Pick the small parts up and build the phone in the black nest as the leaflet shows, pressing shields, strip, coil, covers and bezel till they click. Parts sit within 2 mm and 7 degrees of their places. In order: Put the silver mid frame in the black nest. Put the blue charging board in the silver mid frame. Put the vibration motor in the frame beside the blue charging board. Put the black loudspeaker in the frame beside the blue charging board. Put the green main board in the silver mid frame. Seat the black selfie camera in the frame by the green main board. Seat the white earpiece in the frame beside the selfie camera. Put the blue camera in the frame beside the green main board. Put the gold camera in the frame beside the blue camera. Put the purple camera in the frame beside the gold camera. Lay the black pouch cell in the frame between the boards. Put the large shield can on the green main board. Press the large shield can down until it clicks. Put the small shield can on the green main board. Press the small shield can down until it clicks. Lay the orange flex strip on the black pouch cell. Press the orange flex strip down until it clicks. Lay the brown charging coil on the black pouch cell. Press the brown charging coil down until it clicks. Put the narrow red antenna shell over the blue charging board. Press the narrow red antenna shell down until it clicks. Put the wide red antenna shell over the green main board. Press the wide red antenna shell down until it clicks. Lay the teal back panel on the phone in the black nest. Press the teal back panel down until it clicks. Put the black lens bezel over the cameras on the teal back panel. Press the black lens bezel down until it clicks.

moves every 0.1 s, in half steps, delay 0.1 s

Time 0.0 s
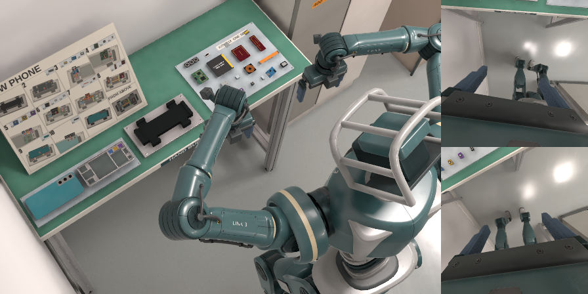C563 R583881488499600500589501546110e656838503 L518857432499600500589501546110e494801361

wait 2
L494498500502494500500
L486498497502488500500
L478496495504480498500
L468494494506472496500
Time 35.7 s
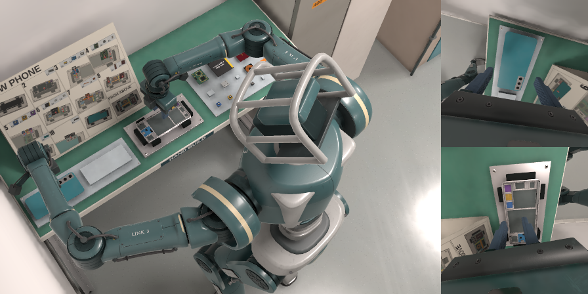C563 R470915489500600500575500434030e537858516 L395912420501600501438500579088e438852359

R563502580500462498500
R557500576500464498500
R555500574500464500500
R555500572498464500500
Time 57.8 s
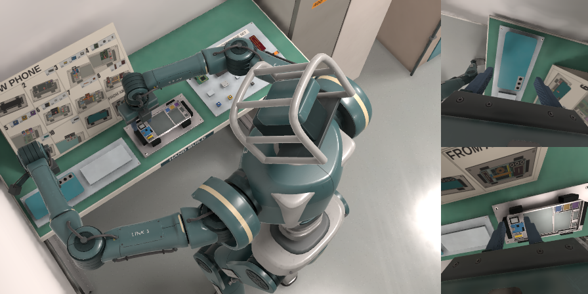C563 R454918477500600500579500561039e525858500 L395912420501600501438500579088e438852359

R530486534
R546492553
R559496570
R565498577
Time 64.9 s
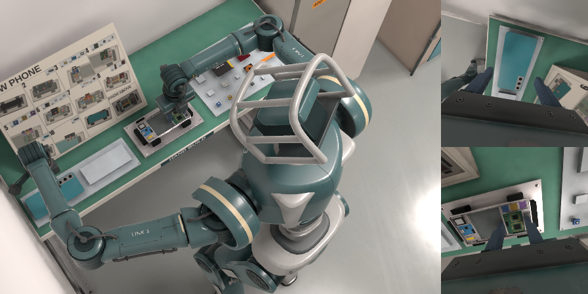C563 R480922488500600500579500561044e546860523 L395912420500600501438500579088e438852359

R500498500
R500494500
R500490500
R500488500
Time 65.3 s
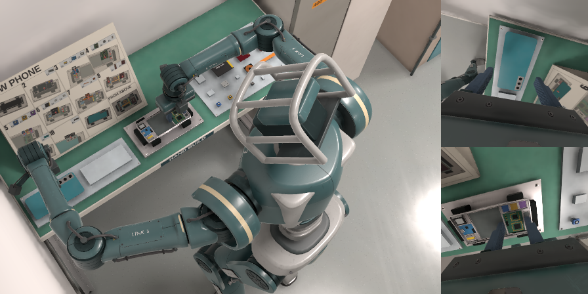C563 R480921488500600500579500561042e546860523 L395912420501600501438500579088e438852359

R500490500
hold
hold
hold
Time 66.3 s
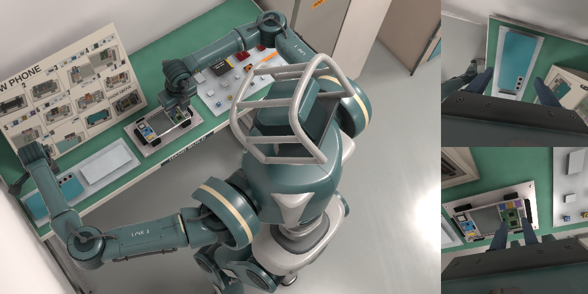C563 R483917490500600501579500561025e548858524 L395912420501600501438500579088e438852359

R581496548498500498500
R591498552
R593500550
R595500553500502500500e602486529
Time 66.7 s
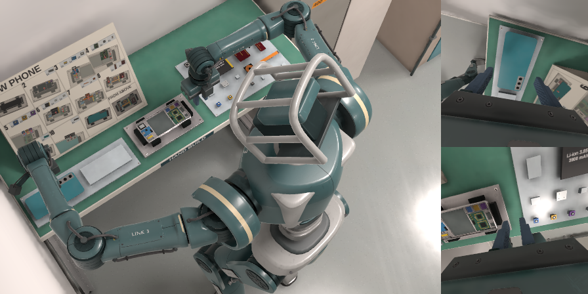C563 R501916500500600500579500561022e565857533 L395912420501600501438500579088e438852359

R595500553
R593500554
R595502555
R593504552
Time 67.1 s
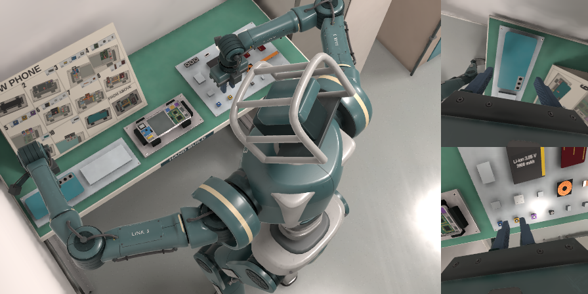C563 R522916512499600500580500560022e589854538 L395912420501600501438500579088e438851359

R581512546
R568520539
R543528523
R517532509500502498500
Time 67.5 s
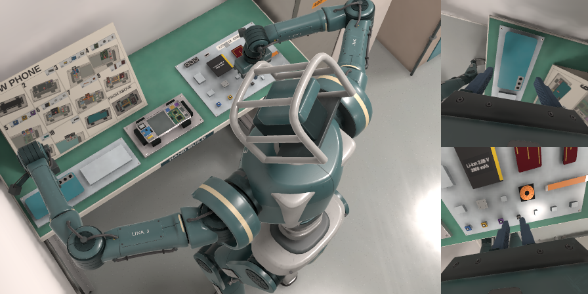C563 R538919521499600500580500560022e610854536 L395912420501600501438500579088e438851359

R504524504
R500510502
R500502500
hold
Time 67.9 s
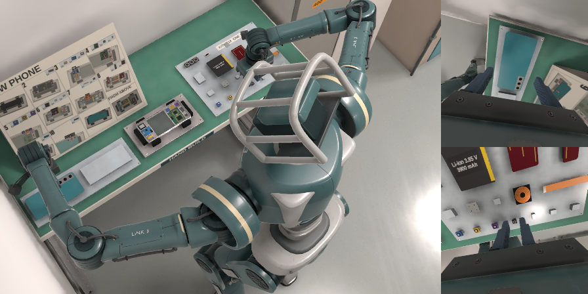C563 R539923522500600500580500560022e612855536 L395912420500600501438500579088e438851359

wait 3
R500504500500498500496
R500508498500496500500
R500512498498496500500
R500512500
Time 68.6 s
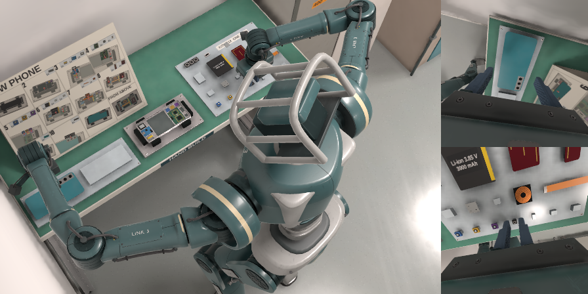C563 R539924522500600500579500561018e612856536 L395912420500600501438500579088e438851359

R500508500500498500500
hold
hold
R500500500500500500490
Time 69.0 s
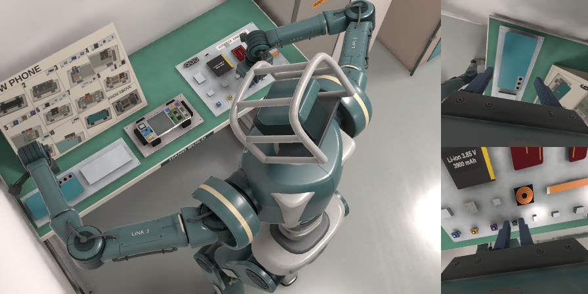C563 R539926522500600500578500562018e611856536 L395912420500600501438500579088e438851359

hold
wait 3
R500500500500500500497
hold
hold
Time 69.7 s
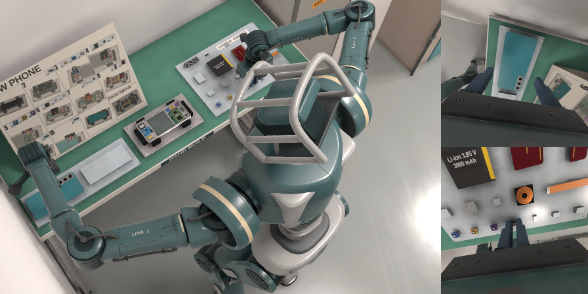C563 R539926522500600500578500562009e611856536 L395912420501600501438500579088e438851359

R500486500
R498472498
R481462489
R460458475
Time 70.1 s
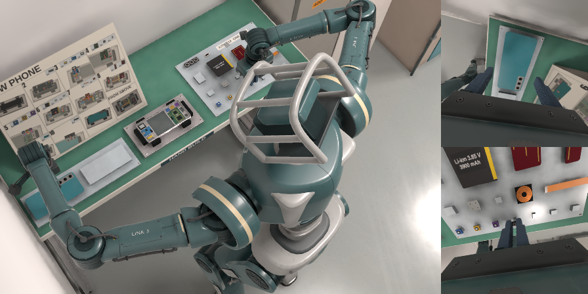C563 R539922521500600500578500562009e612855536 L395912420500600501438500579088e438851359

R436468462e429490515
R421484451
R413494446500502500500
R412498444
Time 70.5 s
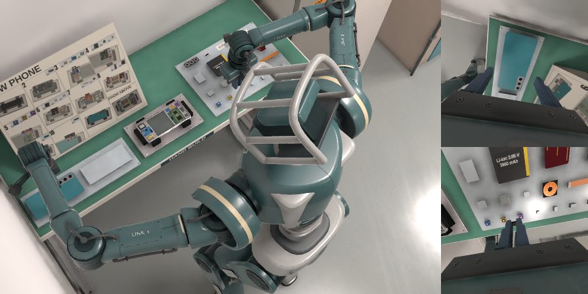C563 R524916512500600500578500562009e597854538 L395912420501600500438500579088e438852359

R414502444
R413500446
R413500446
R415502448
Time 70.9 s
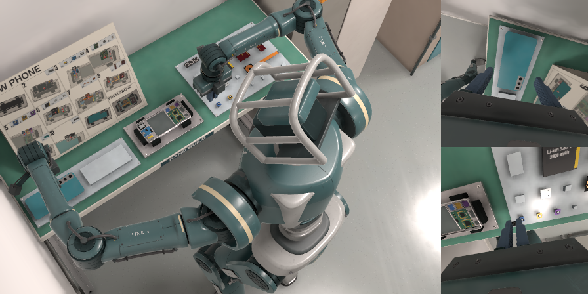C563 R505916500501600500579500561009e573856536 L395912420500600500438500579088e438852359

R425506453
R437510460
R458516473
R477520484
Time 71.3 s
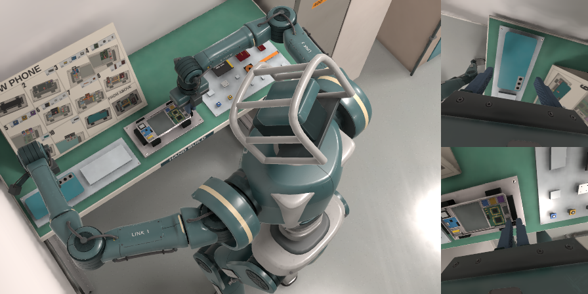C563 R490917490501600500579500562009e555858529 L395912420500600500438500579088e438852359

R490516493
hold
hold
R502500502
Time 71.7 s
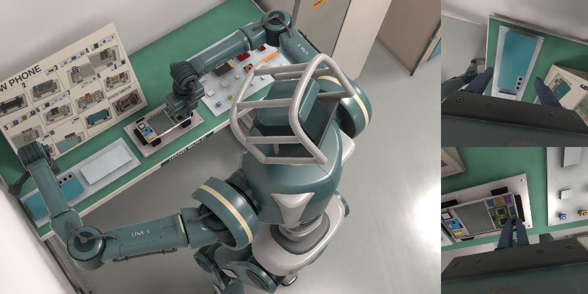C563 R488920489500600499579500561009e552859527 L395912420500600501438500579088e438852359

hold
R500500500
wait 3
R500502500502500500500
R500504500
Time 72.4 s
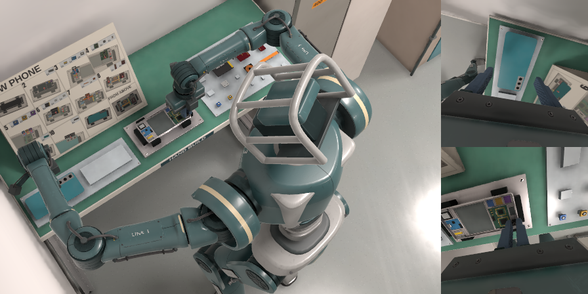C563 R488920489500600499579500561009e552859527 L395912420501600501438500579088e438852359

R500504500
hold
hold
hold
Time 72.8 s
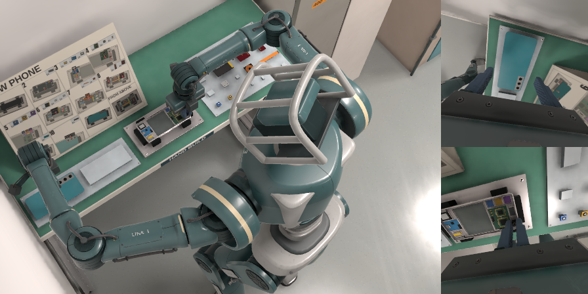C563 R488921489500600500579500561009e552860527 L395912420501600501438500579088e438852359

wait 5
R498500502
R498498502
R500500500
hold
hold
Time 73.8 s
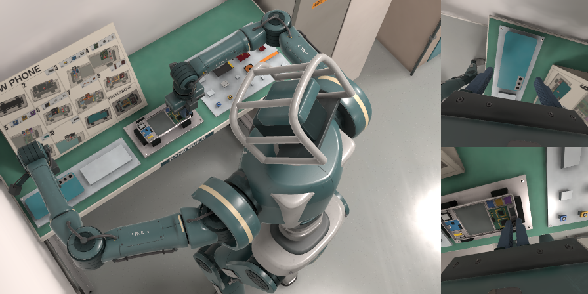C563 R488921489500600500579500561009e552860527 L395912420501600501438500579088e438852359

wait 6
R500500498
R500498498
R500500498
R500502500
R500502502
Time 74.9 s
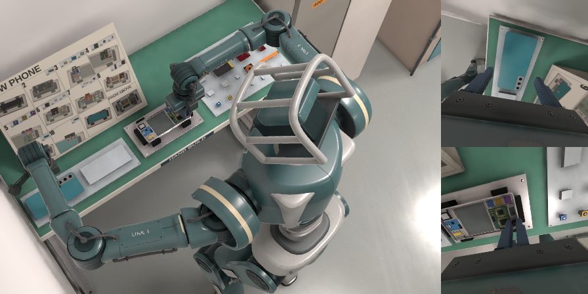C563 R488921489500600500579500561009e552860527 L395912420501600501438500579088e438852359

hold
hold
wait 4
R500500500500500500506
hold
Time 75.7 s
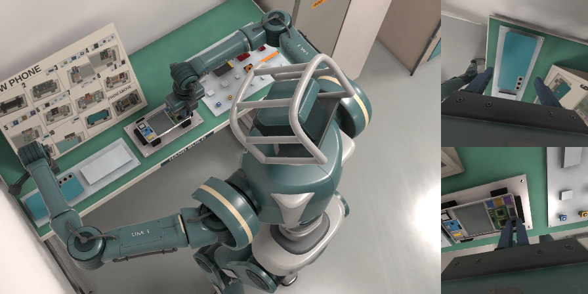C563 R488921489500600500579500561009e552860527 L395912420500600501438500579088e438852359

hold
hold
R500498500500500500513
R500494500
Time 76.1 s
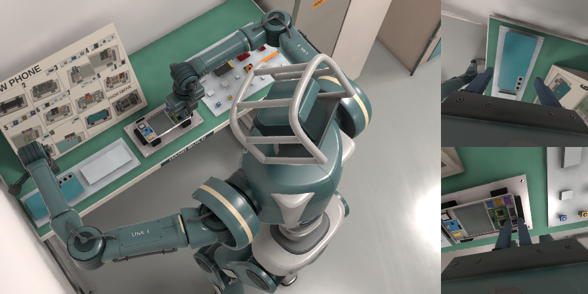C563 R488921489500600500579500561019e552860527 L395912420501600501438500579088e438852359

R500490500
R500488500
R500490500
hold
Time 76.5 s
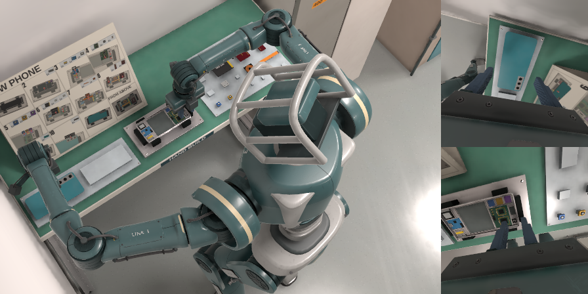C563 R488919489500600500579500561028e552859527 L395912420501600501438500579088e438852359

hold
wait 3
R500500500500500500472
hold
hold
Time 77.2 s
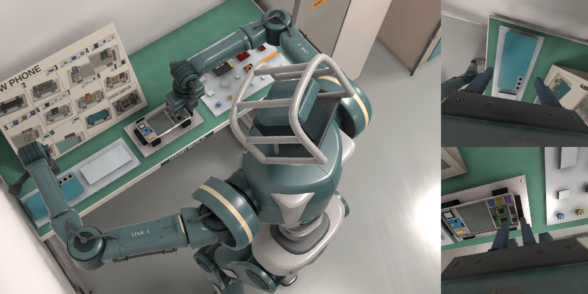C563 R488918489500600500579500561020e552859527 L395912420501600501438500579088e438852359

hold
hold
hold
R498504500
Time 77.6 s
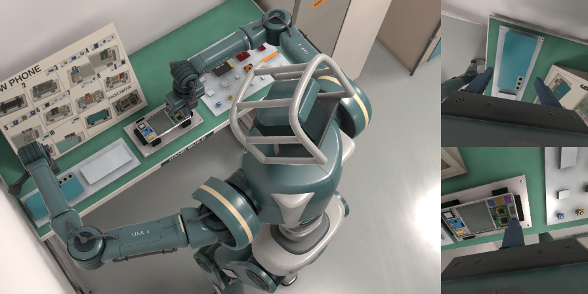C563 R488918489500600500579500561000e552859527 L395912420501600501438500579088e438852359

R494510500
R492514499
R496512500
R498508500
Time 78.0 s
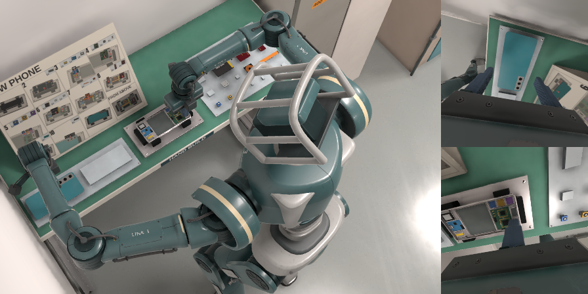C563 R487921489500600500579500561000e551859526 L395912420501600501438500579088e438852359

R500504500
R500504500
R502504498
hold
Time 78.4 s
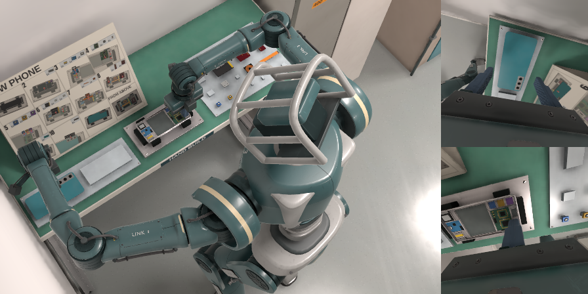C563 R487921489500600500579500561000e551860526 L395912420500600501438500579088e438852359

R502504498498502500500
hold
R502502498500500500500
hold
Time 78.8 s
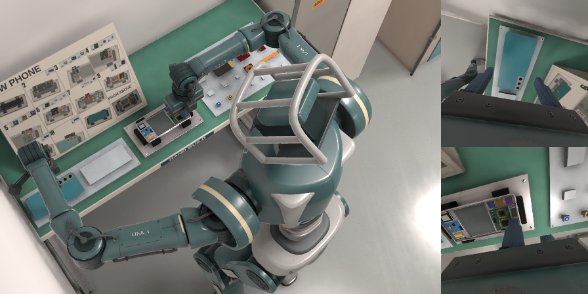C563 R487922489500600500579500561000e551860526 L395912420501600501438500579088e438852359

R500496500
R500492500
R500488500
R498486500500500500526
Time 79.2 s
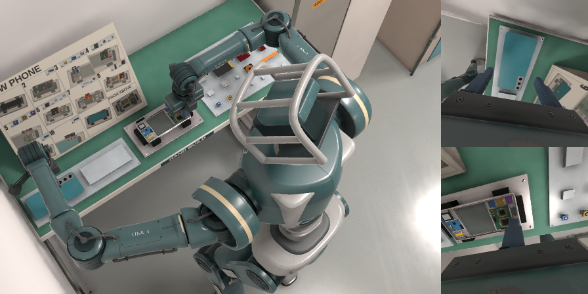C563 R487920489500600500579500561000e551860526 L395912420501600501438500579088e438852359

R498488500
R500492500
hold
R500498500
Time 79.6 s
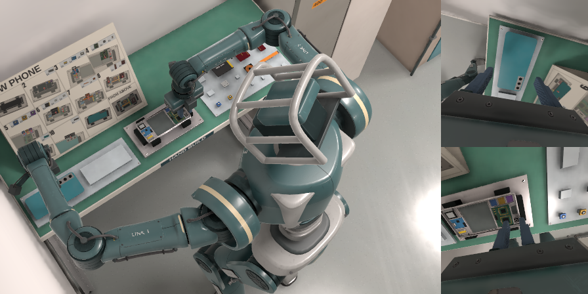C563 R487918489500600500579500561025e551859526 L395912420500600501438500579088e438852359

hold
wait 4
R503492508500500500497
R505484518500502500500
R510486537500514500500
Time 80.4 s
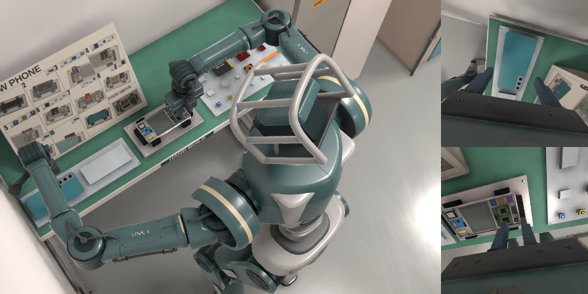C563 R487917489500600500579500561023e552858527 L395912420501600501438500579088e438852359

R513494551500526500500
R514496559500532500500
R514498561500534500500
R514500559500536500500
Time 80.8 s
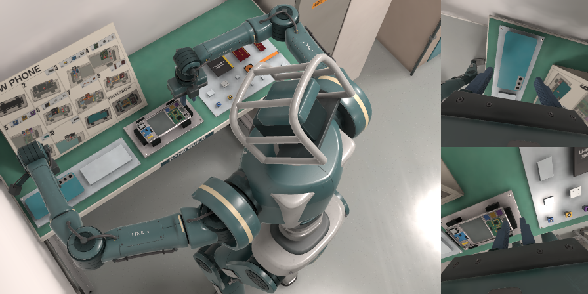C563 R490915499500600500588500547023e558857530 L395912420501600501438500579088e438852359

R514502557500538500500
R514502553500538500500
R514502553500536500500
R514502553502536500500
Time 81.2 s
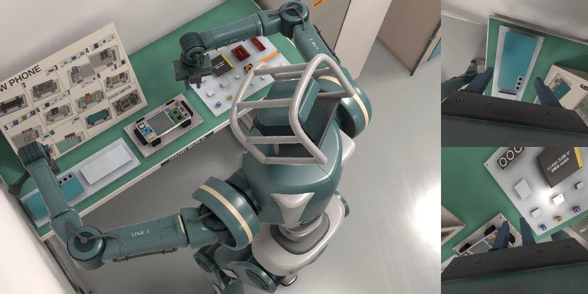C563 R493915512500600500598500521023e564857533 L395912420501600501438500579088e438852359

R515500551502536500500
R513500551500538500500
R513502551500536500500
R512502553500536500500
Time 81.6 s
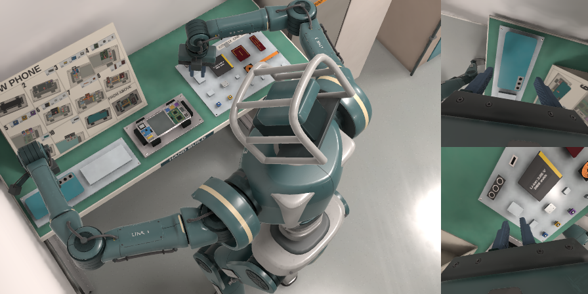C563 R496915523500600500600500493023e569857535 L395912420500600501438500579088e438852359

R513500551500536500500e514490505
R514500553502536500500e514490505
R514502555502536500500
R514508557500538500500
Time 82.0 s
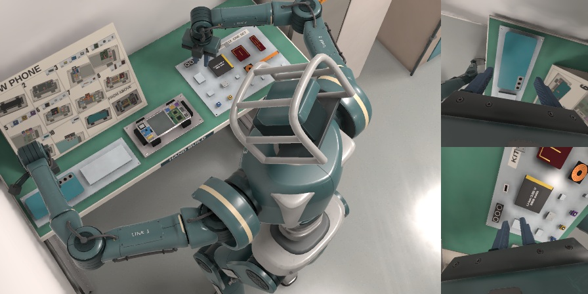C563 R498916535500600500594500466023e573856536 L395912420500600501438500579088e438852359

R514512557500536498500
R513522549502532498500
R510532535502528500500
R507536520500520500500
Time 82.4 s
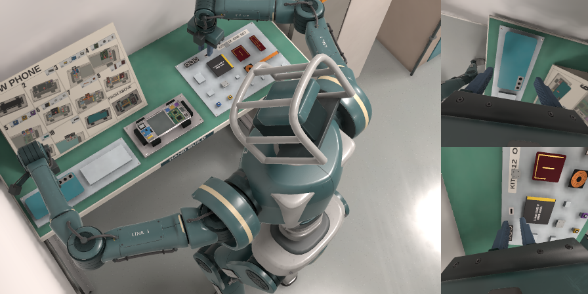C563 R501919547500600500581500442023e575857536 L395912420500600501438500579088e438852359

R503530508500510500500
R500520500
hold
R500502500
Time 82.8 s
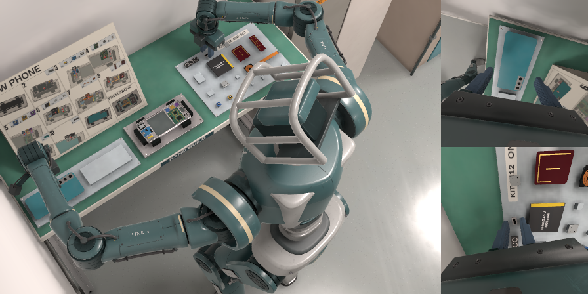C563 R502925549500600500575500434023e575860536 L395912420500600501438500579088e438852359

hold
R500500500500502500500
hold
hold
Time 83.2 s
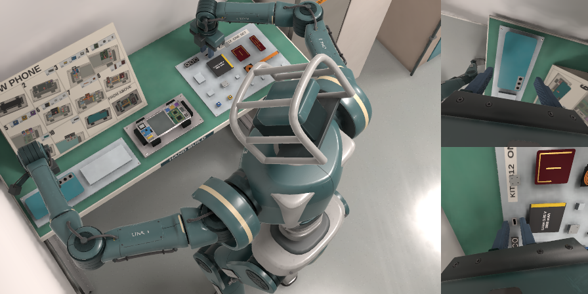C563 R502925549500600500575500433023e575860536 L395912420500600501438500579088e438852359

R500502500500502500496
R500504500500506500500
R500506498500508500500
R500506498500510500500
